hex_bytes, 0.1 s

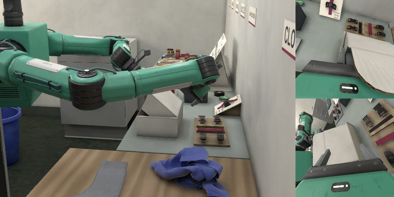R 128 351 1326, -26 55 79, 70 67 -24, 100. L 38 402 1520, 72 68 -12, -13 -4 -99, 3. Base. Camera 513, 0 27 96, 100 0 0

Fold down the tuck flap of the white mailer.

81180C89585C7CE7CE182800800800800800800F52800800800
